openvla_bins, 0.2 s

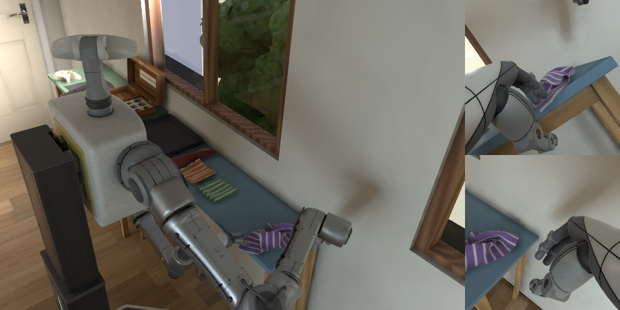R 272 283 1355, -30 66 69, 60 -43 67, 32, tips 15 27 134, 26 75 135, 7 75 135, -11 43 71. L 20 352 1534, 56 40 73, -62 78 5, 59, tips 13 -13 134, 26 -89 136, 7 -88 136, -11 -43 72. Base. Camera 1137, 3 -83 -56

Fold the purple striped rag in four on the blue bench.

128 128 128 128 128 128 78 128 128 128 128 128 128 128 128 128 128 128 128 129 126 127 128 128 128 125 128 126 128 128 131 128 128 130 128 128 128 128 128 128 128
